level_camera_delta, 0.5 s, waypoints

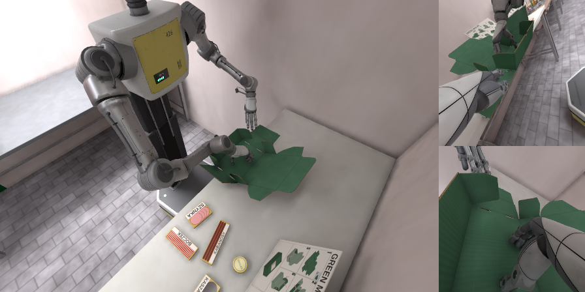R 74 905 641, 1 100 1, 95 -1 31, 69, tips 12 7 133, 25 93 136, 6 92 135, -11 94 131. L 145 904 960, -1 100 -10, -2 10 100, 38, tips 30 -105 101, 29 -155 104, 4 -162 115, -19 -157 105. Base. Camera 1723, -4 77 64, 100 5 0

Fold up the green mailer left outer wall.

R496514499499501501499t500502500i500500500m500502500r500500500 L457522519494459497501t500500500i500500500m500496495r500500500 B500500500
